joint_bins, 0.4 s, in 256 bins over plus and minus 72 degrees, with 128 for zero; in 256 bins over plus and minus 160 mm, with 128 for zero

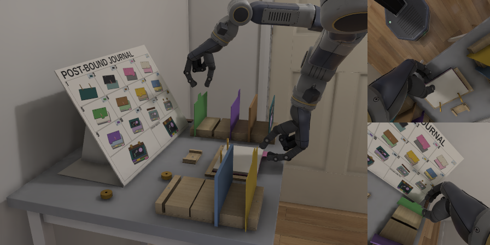R joints 21 75 -65 44 49 -60 21, 736 -203 158, 0 0 -100, 100 0 0, 26, tips 15 26 124, 23 68 125, 6 67 125, -10 40 66, -21 39 59. L joints 3 87 -119 83 71 -59 -90, 504 -1 46, 80 0 -60, 60 0 80, 15, tips 15 -32 124, 24 -62 125, 6 -61 125, -10 -40 65, -21 -40 59. Torso joints 599. Base. Camera 445 814 414, 30 -89 -34, -95 -31 -3

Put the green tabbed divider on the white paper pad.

128 128 125 128 130 130 129 70 128 128 128 128 128 128 128 128 128 128 128 128 128 128 128 128 127 127 127 127 129 129 40 128 128 128 128 128 128 128 127 128 128 128 128 128 129 129 134 128 128 128
